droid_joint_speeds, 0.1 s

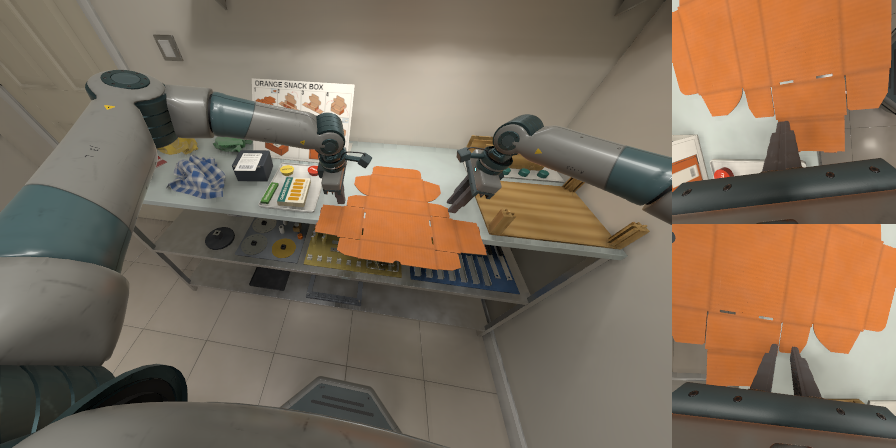R joints 88 44 -91 90 -93 76 -44, 706 -259 910, 16 13 -98, 99 1 17, 23. L joints 100 28 -108 101 -98 66 -15, 670 92 910, 26 -9 -96, -97 -1 -26, 0. Torso joints 675. Base. Head 10 48. Camera 134 12 1398, 66 12 -75, 17 -98 0

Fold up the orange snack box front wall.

[-0.06, -0.02, 0.07, -0.01, 0.58, -0.28, -0.11, 0.79, -0.06, 0.44, 0.06, 0.94, -0.64, -0.31, 0.60, 1.00, -0.010, 0.000, 0.000, 0.00, 0.00, 0.00]
